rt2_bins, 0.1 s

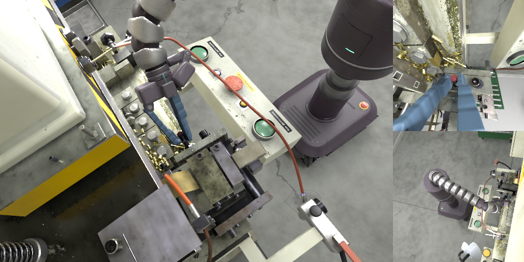R 760 -6 958, 16 67 -72, -97 0 -22, 20. Camera 777 290 1656, -7 -38 -92, -83 54 -16

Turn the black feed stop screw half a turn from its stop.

0 128 128 128 128 127 128 198
